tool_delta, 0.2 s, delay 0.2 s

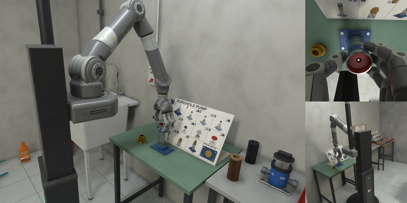R 79 509 1113, 5 100 -5, 67 -7 -74, 49, tips 0 -32 175, 30 25 177, 0 40 178, -30 26 177. Base. Camera 659, 1 30 95, 100 -4 0

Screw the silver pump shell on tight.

R503503501499492607485t500519494i500496499m500482496r500495499 B500500500
